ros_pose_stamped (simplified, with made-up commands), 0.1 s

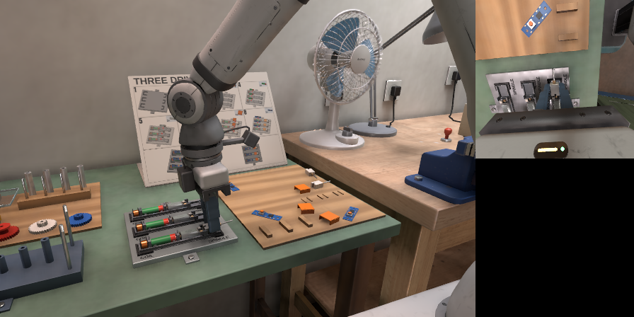R 391 295 875, 0 -9 -100, -100 -6 0, 17. Camera -95 420 1172, 89 -32 -33, -34 -94 0
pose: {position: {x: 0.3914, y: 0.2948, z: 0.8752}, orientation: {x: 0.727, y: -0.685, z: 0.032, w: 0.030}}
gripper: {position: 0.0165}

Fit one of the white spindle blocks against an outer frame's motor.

pose: {position: {x: 0.3914, y: 0.2943, z: 0.8731}, orientation: {x: 0.728, y: -0.686, z: 0.017, w: 0.013}}
gripper: {position: 0.0000}
